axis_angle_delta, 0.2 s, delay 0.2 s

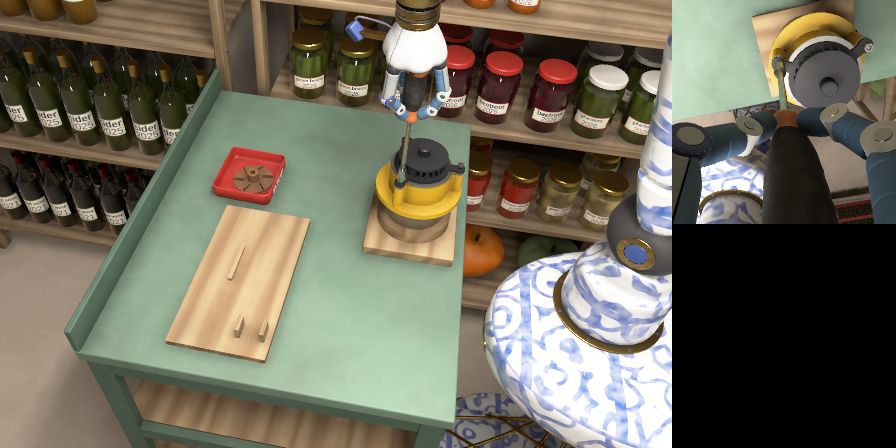R 397 -179 319, -5 -5 -100, -66 -75 7, 18, tips 0 -14 146, 17 9 145, -16 9 146. Base. Camera 386 595 879, 10 -67 -73, -98 -18 3

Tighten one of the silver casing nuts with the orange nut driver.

position: 0.1 -0.2 0.3; rotation: 0.01 -0.01 -1.00 36.7; gripper: 0.4; thumb: 0.0 0.6 -0.3; index: -2.7 -0.5 -1.5; middle: 2.7 -0.6 -1.5
base: 0.0 0.0 0.0
